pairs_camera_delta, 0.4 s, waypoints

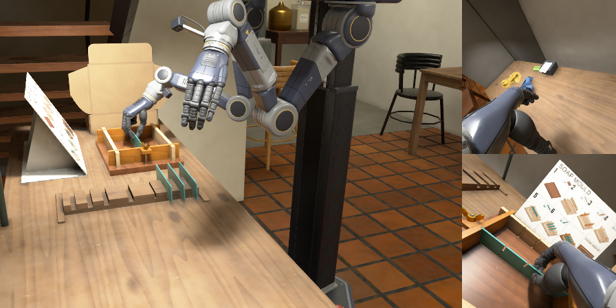R -348 -67 1644, -9 95 29, -88 6 -47, 2, tips 16 38 124, 22 55 125, 8 54 125, -9 41 58, -20 38 54. L -79 -86 991, -17 91 37, 17 -35 92, 96, tips 15 12 123, 21 -106 124, 4 -106 125, -13 -107 122, -28 -104 102. Base. Camera 1328, 3 -94 -34

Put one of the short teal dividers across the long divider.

R: position x=+0 y=+0 z=+0 grip=+11 thumb thumb_x=+0 thumb_y=-5 thumb_z=+0 index index_x=+1 index_y=+5 index_z=+0 middle middle_x=-1 middle_y=+7 middle_z=+0 ring ring_x=-1 ring_y=+1 ring_z=+5 little little_x=+0 little_y=+0 little_z=+3 | L: position x=+0 y=+0 z=+0 rotation rx=+0.0 ry=+0.0 rz=+0.1 | base forward=+1 left=+0 turn_left=+0.0
